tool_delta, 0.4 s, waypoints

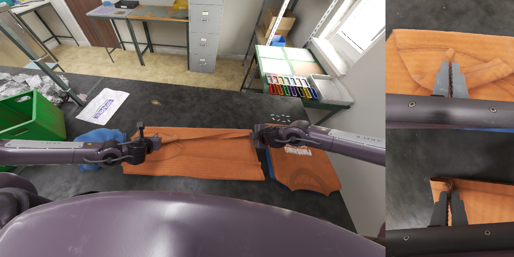R 322 602 356, 2 84 54, -4 54 -84, 5. L -193 571 325, 3 71 70, 100 0 -5, 3. Base. Head 6 56. Camera 643, 0 83 55, 100 0 0

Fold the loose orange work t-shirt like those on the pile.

R500512504507500500495 L468501504499504500497 B500500500
